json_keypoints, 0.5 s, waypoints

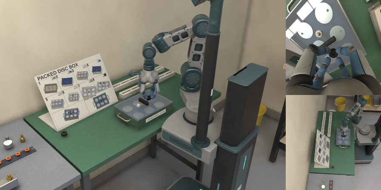R 359 44 107, -1 0 -100, 7 -100 0, 30, tips 0 -25 157, 24 0 157, 0 25 157, -25 0 157. Base. Camera -650 1221 1022, 57 -64 -51, -74 -67 0
{"arm": {"points": [360.0, 43.8, 226.5, 357.6, 68.7, 106.5, 361.3, 18.7, 106.5], "thumb": [0.0, -24.7, 157.3], "index": [23.9, 0.0, 157.3], "middle": [0.0, 24.5, 157.4], "ring": [-24.5, 0.0, 157.5]}, "base": [0.0, 0.0, 0.000]}

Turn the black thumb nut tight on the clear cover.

{"arm": {"points": [359.9, 43.2, 225.6, 336.4, 51.8, 105.7, 382.8, 35.3, 105.5], "thumb": [0.0, -24.0, 157.2], "index": [24.9, 0.0, 157.4], "middle": [0.0, 24.3, 157.4], "ring": [-24.3, 0.0, 157.5]}}
